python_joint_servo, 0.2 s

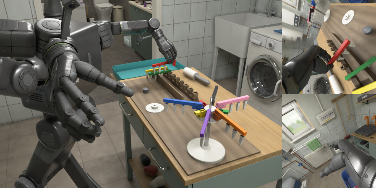R joints 5 125 17 136 -125 80 -11, 419 -375 508, 91 4 -42, 8 -99 8, 96, tips 15 -12 123, 21 106 124, 4 106 125, -13 107 122, -28 104 102. L joints 107 126 -105 77 122 -73 -112, 147 702 156, 30 27 -91, -66 76 1, 7, tips 16 -36 125, 21 -59 126, 4 -57 126, -12 -52 122, -28 -54 109. Torso joints 378. Base. Camera 617 -690 724, -38 80 -47, 91 41 -3
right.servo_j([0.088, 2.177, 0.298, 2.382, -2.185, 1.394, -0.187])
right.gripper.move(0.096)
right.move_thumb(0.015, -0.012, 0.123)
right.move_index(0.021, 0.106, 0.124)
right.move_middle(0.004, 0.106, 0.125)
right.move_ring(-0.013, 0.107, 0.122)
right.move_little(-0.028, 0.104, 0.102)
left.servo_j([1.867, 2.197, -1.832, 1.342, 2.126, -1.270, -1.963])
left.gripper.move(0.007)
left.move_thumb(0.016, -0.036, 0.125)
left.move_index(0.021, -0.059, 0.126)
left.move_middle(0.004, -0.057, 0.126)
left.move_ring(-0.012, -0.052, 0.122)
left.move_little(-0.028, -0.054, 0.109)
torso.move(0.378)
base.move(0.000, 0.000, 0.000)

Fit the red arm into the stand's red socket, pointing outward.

right.servo_j([0.088, 2.175, 0.297, 2.381, -2.186, 1.393, -0.188])
left.servo_j([1.803, 2.189, -1.772, 1.510, 2.084, -1.274, -1.891])
left.gripper.move(0.000)
left.move_thumb(0.016, -0.047, 0.121)
left.move_index(0.020, -0.052, 0.123)
left.move_middle(0.005, -0.052, 0.124)
